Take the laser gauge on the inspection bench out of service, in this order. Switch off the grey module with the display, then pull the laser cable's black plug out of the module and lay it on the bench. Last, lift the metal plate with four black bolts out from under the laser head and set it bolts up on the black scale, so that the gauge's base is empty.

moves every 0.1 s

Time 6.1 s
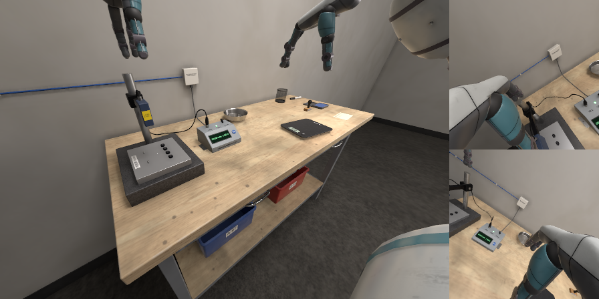C534 R559506383500600501441500581119t521486652i530630654m506630655e644528316 L440499361500600500559500420119t521514652i530370654m506370654e389485253

hold
R505503504t500503501i500497501m500496500
R513508511500501500500t500507501i500493501m500493500
R522515519499502501500t500510501i500490501m500490500
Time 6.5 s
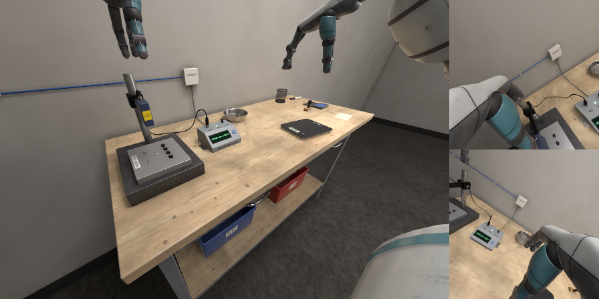C534 R562508386500600501442499581112t521492653i530623655m506625654e644531316 L440499361500600500559500420119t521514652i530370654m506370654e390485254

R530520525499502501500t500511500i500490500m500490500
R534523529500502500500t500510500i500491500m500489500
R536524530500503500500t500510500i500490500m500489500
R537524531500503500500t500506500i500496500m500495500
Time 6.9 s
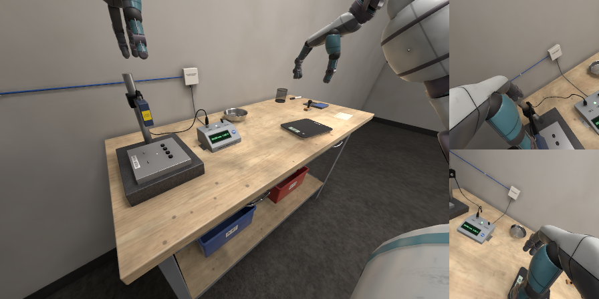C534 R576517398498600499445499583086t522505653i530611655m506611654e643543318 L440499361500600500559500420119t521514652i530370654m506370654e389485253

R538524531500503500500t500504500i500497500m500496500
R538525532500503500500t500503500i500500499m500499500
R538525532500503500500t500508500i500496500m500497500
R538524532500503500500t500501500i500499500m500499500
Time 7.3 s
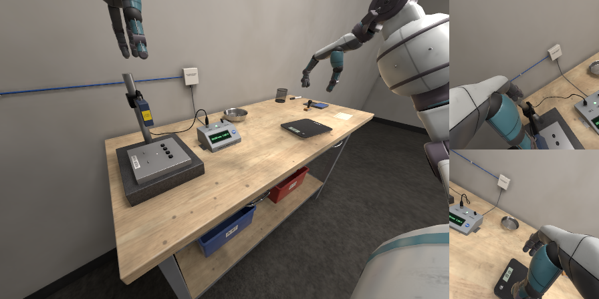C534 R592528411496600499448499585077t522511653i530608655m506609654e641552318 L440499361500600500559500420119t521514652i530370654m506370654e389485253

R538524531500503499500i500499500
R538524531500504499500
R538525531500504500500
R538526531500503500500
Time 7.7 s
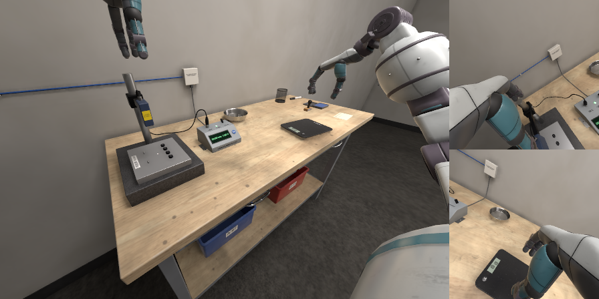C534 R607538424496600497452500588079t521508653i530608654m506608654e641554319 L440499361500600500559500420119t521514652i530370654m506370654e389485253

R537528530501502500500
R536529529501502500500
R535532528501502500500
R534533527501502499500
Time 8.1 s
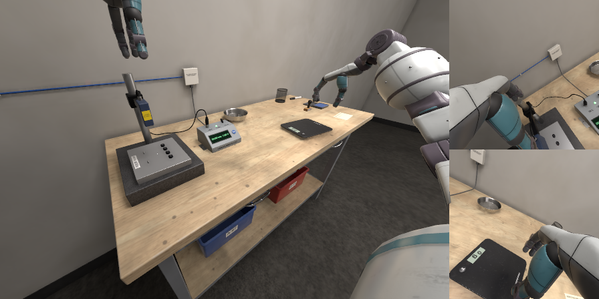C534 R622551436495600497454500589079t521508653i530608654m506608654e641553319 L440499361500600500559500420119t521514652i530370654m506370654e389485253

R532536526501502499500e502491498
R529536523e502489500
R527534520
R521528516
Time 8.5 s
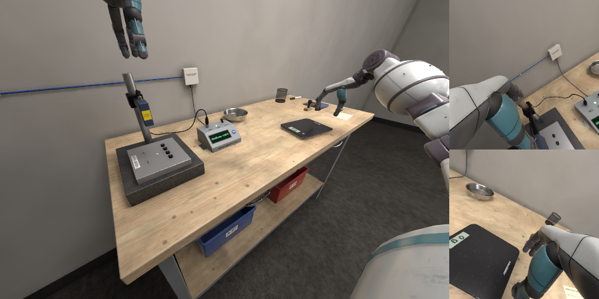C534 R634565445495600497455501589079t521508653i530608654m506608654e642547319 L440499361500600500559500420119t521514652i530370654m506370654e389485253

R516521512
R509513508
R504505504501501500500
hold
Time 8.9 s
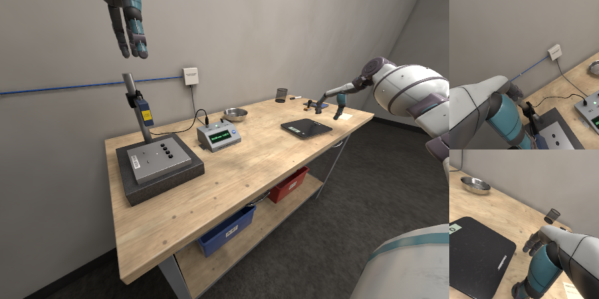C534 R637570447495600498456500590079t521508653i530608654m506608654e642544319 L440499361500600500559500420119t521514652i530370654m506370654e389484253

hold
R500502500
R499510500500502499500
R498520500500504499500
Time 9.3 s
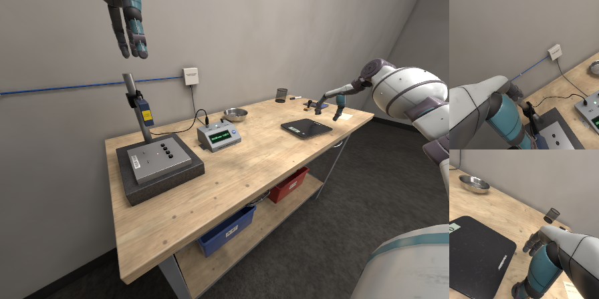C534 R637572447496600498458500591079t521508653i530608654m506608654e641547319 L440499361500600500559500420119t521514652i530370654m506370654e390485254

R498526499500505499500
R498526498500505499500
R495519497500504499500
R491511495
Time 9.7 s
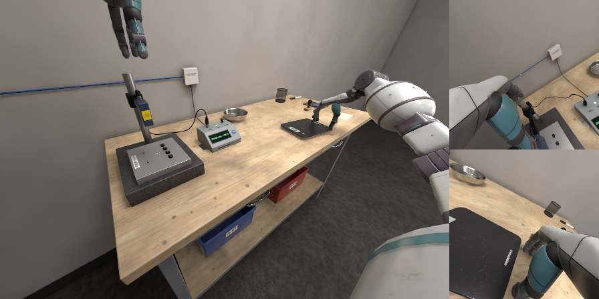C534 R635581446496600498464500593079t521508653i530608654m506608654e641559317 L440499361500600500559500420119t521514652i530370654m506370654e389485253

R488504494
R486502493500501500500
R483501492
R479501490
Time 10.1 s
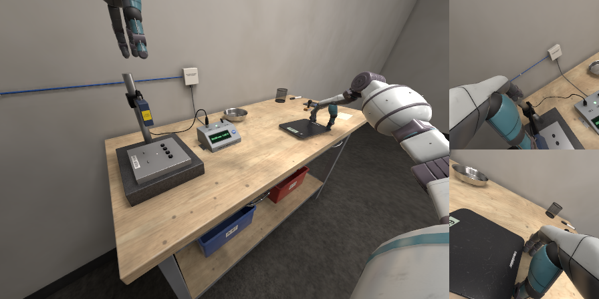C534 R629582443497600499465499594079t520508653i529608654m506608654e641565315 L440499361500600500559500420119t521514652i530370654m506370654e389485253

R475501489t502499500
R473501488
R473501487499499500500
R473501487t502499500
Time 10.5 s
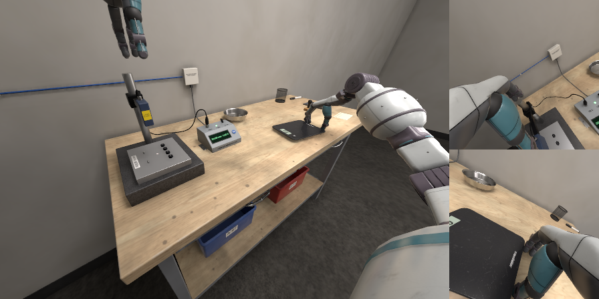C534 R619582438497600499464500593080t521508653i529608654m506609654e641572313 L440499361500600500559500420119t521514652i530370654m506370654e389485253

R473501487t502499500
R473501488
R473501488i501500500m500499500
R473501488
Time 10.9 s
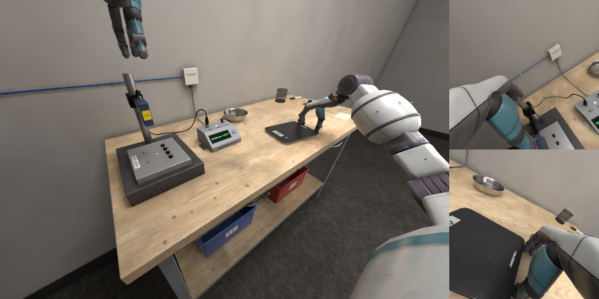C534 R608582433497600499464500593080t521508653i530608654m506608654e641576311 L440499361500600500559500420119t521514652i530370654m506370654e389484253

R476501489
R480501491
R488501494i501501501
Rm501500501
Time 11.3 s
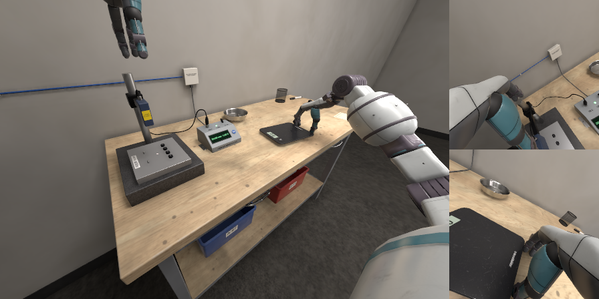C534 R601582430497600499464500593080t521508653i530609655m506608654e641579310 L440499361500600500559500420119t521514652i530370654m506370654e389484254

hold
Rt502500501m501501501
R499500500t501502500i500501499m500498500
R502491502t500506500i500498499m500495500
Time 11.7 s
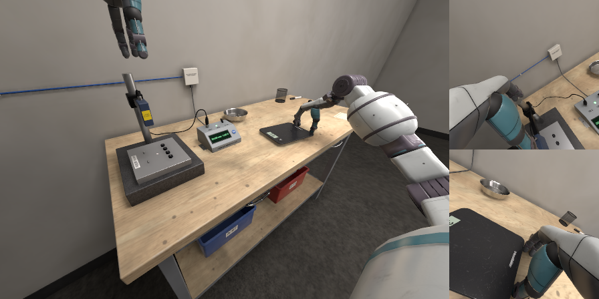C534 R601582430497600499464500593079t522509653i530609655m506607655e641579310 L440499361500600500559500420119t521514652i530370654m506370654e389485253

R503480503t500509500i500494500m500491500
R499471501t499511500i500491500m500490500
R491469497t499511500i500489500m500489500
R479466493t500509500i500489500m500489500
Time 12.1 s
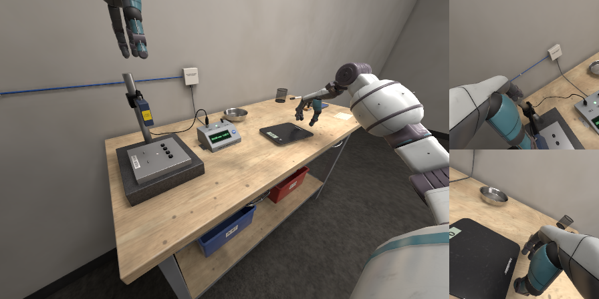C534 R600570430497600499464500593054t521521653i530598655m506594655e641572313 L440499361500600500559500420119t521514652i530370654m506370654e389485254

R468464490t500509500i500489500m500494500
R460463488t500507500i500495500m500495500
R456464486500499501500t500502500i500495500m500497500
R454467486499498502500t500499500i500499500m500499500
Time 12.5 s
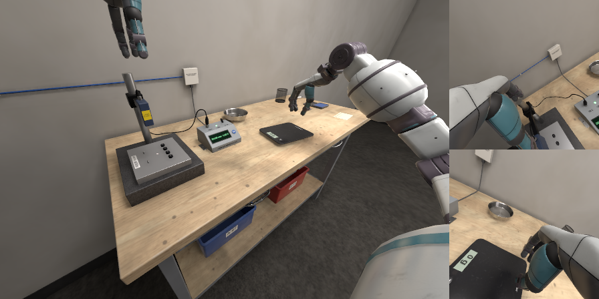C534 R583555424497600499463500593040t521528653i530589655m506587655e642561316 L440499361500600500559500420119t521514652i530370654m506370654e390484253

R451473486499497503500t501509498i500492499m500496499
R449479487498496504500t500501500i500498500m500499500
R447485487498495505500t500504499i500497499m500498499
R446489487498495505500t500497500i500501500m500501500
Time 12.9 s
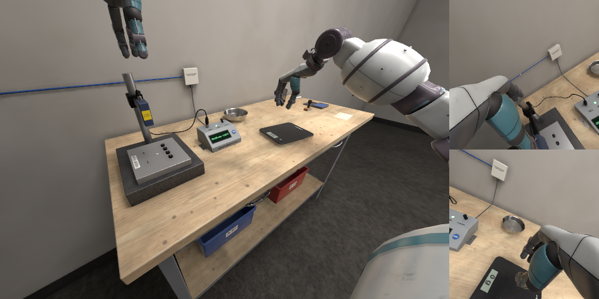C534 R561547419493600496458501591033t522532653i530585654m506585654e643544318 L440499361500600500559500420119t521514652i530370654m506370654e389484253

R445491487498495506500t500499500
R444491487497494506500t500498501e494446502
R444492487497494506500e489448504
R444493488498494506500
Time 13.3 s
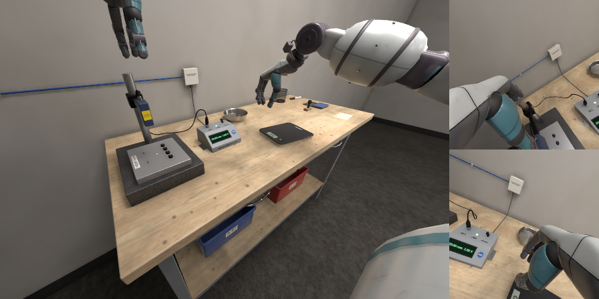C534 R541544413489599491451502587036t522530653i530586654m506586654e640520319 L440499361500600500559500420119t521514652i530370654m506370654e389485254

R445493488498494507500
R444495488498494506500
R444496488498495506500
R444501488498496505500
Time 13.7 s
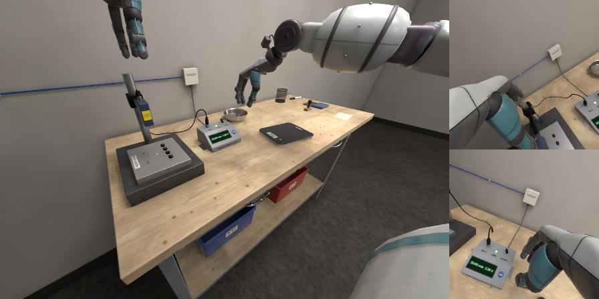C534 R515542407482597486444501583036t522530653i530586654m506586654e631502323 L440499361500600500559500420119t521514652i530370654m506370654e389485254

R445507488499497505500
R448513489
R454516490500499502500
R464515493500499502500
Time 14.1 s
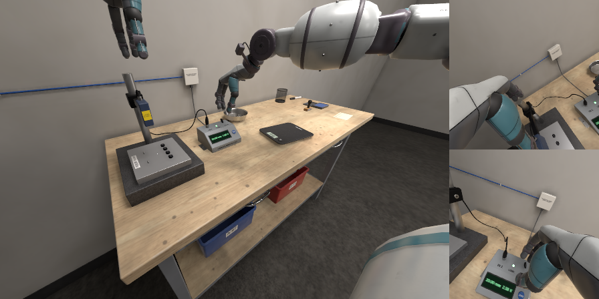C534 R494547402480597485441501581036t522530653i530586654m506586654e619492328 L440499361500600500559500420119t521514652i530370654m506370654e390485253

R475512495
R488507498
hold
R500500500
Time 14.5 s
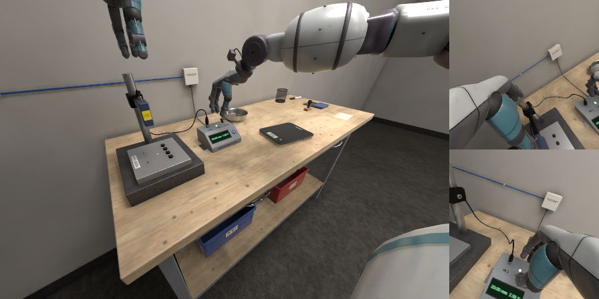C534 R489550401479597485441500581036t522530653i530586654m506586654e615489330 L440499361500600500559500420119t521514652i530370654m506370654e389485253

hold
R499501500
R499509501
R499517501
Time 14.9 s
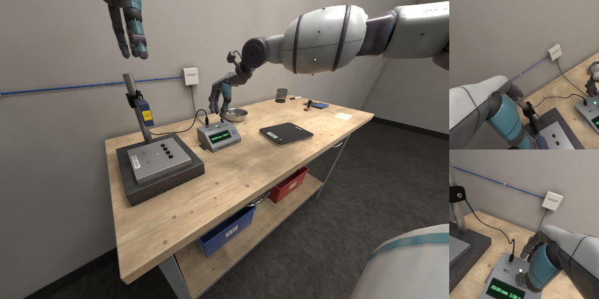C534 R489552401479597485441500581036t522530653i530586654m506586654e615490330 L440499361500600500559500420119t521514652i530370654m506370654e389485254

R499523501
R499523501
R501519502
R504513504
